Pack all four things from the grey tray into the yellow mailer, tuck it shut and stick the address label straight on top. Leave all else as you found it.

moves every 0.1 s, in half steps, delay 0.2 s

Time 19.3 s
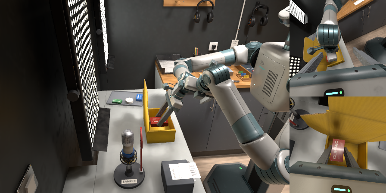C531 R520665463453588500490495599051e563621546 L549621449481575564596528495117e607623358

R492544510492498496500 L416480442458472510500
R488572506494498498500 L410482450456472510500
R490584504 L406482458458472508500
R494580502e508534502 L404482464456472508500e454414546
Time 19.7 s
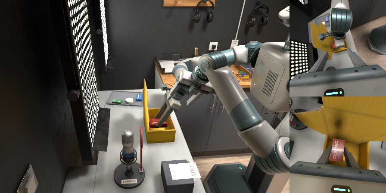C531 R519671464455589497489499599051e563625549 L536618438469586541595533503082e601611361

R498562502e510536502 L404482470458472510500e454414552
R502546502 L406482474458474510500e460412552
R504528502 L422484480464478510500e464424552
L440486484472482508500e472442544
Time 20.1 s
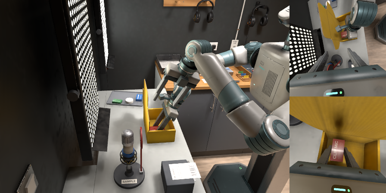C531 R518683464455589496489499599051e565631549 L519616433461591515592538509082e594598368

R502502502 L464492492e484468526
L484496496
hold
hold
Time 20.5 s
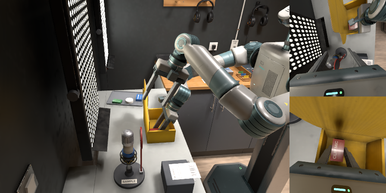C531 R518685464455589496489499599051e566632550 L511614431458591500590542511082e591590373

hold
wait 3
L504496506
R502498504 L504494506
hold
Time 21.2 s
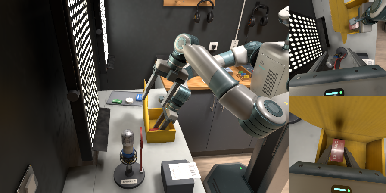C531 R518685464455589496489499599051e566632550 L511614430457591500590542511082e591590373

L504496504
hold
hold
hold
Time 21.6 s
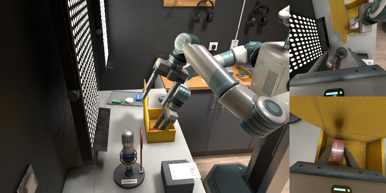C531 R518685464455589496489499599051e566632550 L511614431457591500590542511082e591590373

R502496502500500500509
hold
hold
hold
R502492500
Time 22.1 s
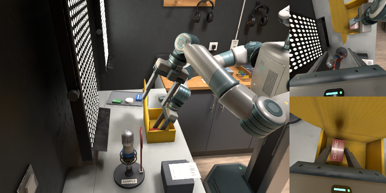C531 R518685464455589496489499599060e566632550 L511614431457591500590542511082e591590373

R502476498498500502500
R504448498
R508414498
R512392506498502500503
R512386522
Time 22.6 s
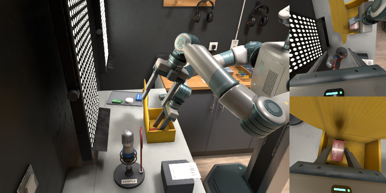C531 R518678464454589495489500599060e565629550 L511614431458591500590542511082e591590373

R506400548500504500504
R496432584500504500500
R486464612500506498506
R478486632500508498500
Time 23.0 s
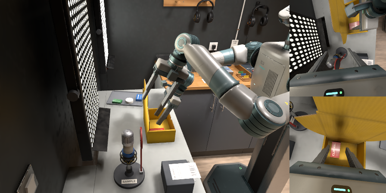C531 R519662469454589496491500600067e563620555 L511614431457590500590542511082e591590373

R476496636500508498505
R476502636500508498500
R478504636500508498505
R476506636500508498500
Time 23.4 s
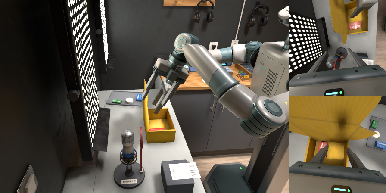C531 R515660491455589497495501600078e565620573 L511614431457591500590542511082e591590373

R476508636500508498505
R476510636500508498500
R474510636502508498500
R470510634502508498500
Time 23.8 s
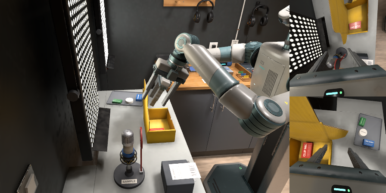C531 R511662514456590499499501600088e571621591 L511614431457591500590542511082e591590373

R464514630
R458518626500508498500
R450522624500508498500
R444522620500508498500
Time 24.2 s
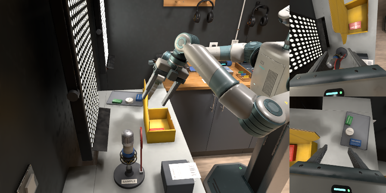C531 R505665535457590501503500600088e578621606 L511614431457590500590542511082e591590373

R446522610500506500500
R456518588500506500500
R470512562
R484504532
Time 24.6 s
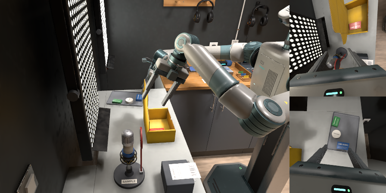C531 R496669554458591502507501600088e583621613 L511614431457591500590542511082e591590373

hold
hold
hold
hold
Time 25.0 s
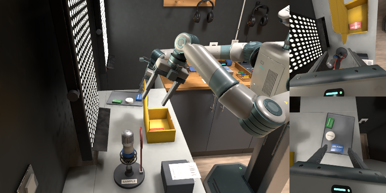C531 R494669558458591503508501600088e584621614 L511614431457591500590542511082e591590373

hold
hold
R502496496
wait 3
R500510500
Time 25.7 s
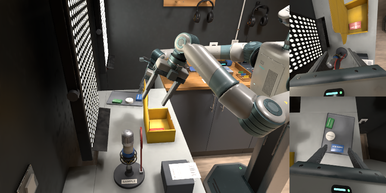C531 R494669558458591503508501600088e584621614 L511614431457591500590542511082e591590373

R496524500
R492544500
R490558500502498500500
R492564500
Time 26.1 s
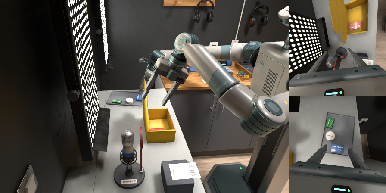C531 R493673558458591503508501600088e584622614 L511614431457591500590542511082e591590373

R496560500
R498548500
R500536500
R500520500
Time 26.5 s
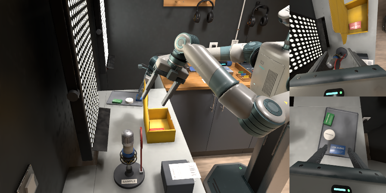C531 R492683558458591503507500600088e584627612 L511614431458591500590542511082e591590373

R502510500
hold
hold
R504498500500500500497
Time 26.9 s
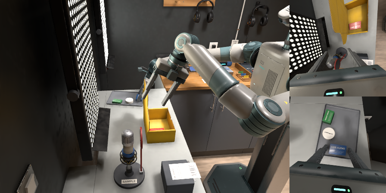C531 R491686558458591503507500600088e584628612 L511614431457591500590542511082e591590373

hold
R502498498500500500497
R502496498
R502496498500500500497
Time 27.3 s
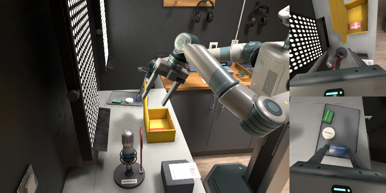C531 R492686558458591503507500600082e584629612 L511614431457591500590542511082e591590373

hold
R502498500500500500497
R502498500
R502498500500500500497
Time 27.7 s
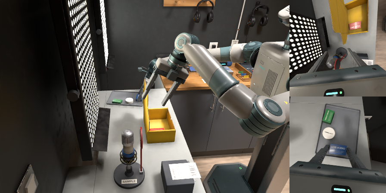C531 R492686558458591503507500600076e584628612 L511614431457591500590542511082e591590373

hold
R502498500500500500497
hold
R502496498500500500497
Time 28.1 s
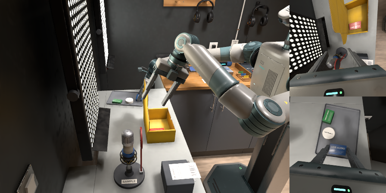C531 R491686558458591503507500600070e584628612 L511614431457591500590542511082e591590373

hold
R502496498500500500497
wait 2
R504478500500500500497
R506456496e490478498
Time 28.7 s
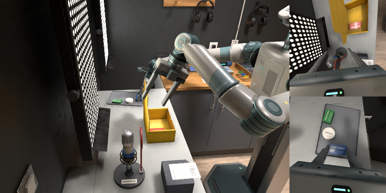C531 R491686558459591503507500600069e584628612 L511614431458591500590542511082e591590373

R518432472500498500500e486470496
R532422444500496500500e480468486
R548424414500492500500
R558434396500492500500
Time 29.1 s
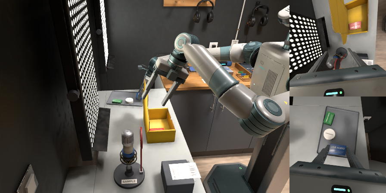C531 R493679556459591503507500600069e583624612 L511614431458591500590542511082e591590373

R564446386500492500500
R566452380500492500500
R566456380500492500500
R566460378500490500500
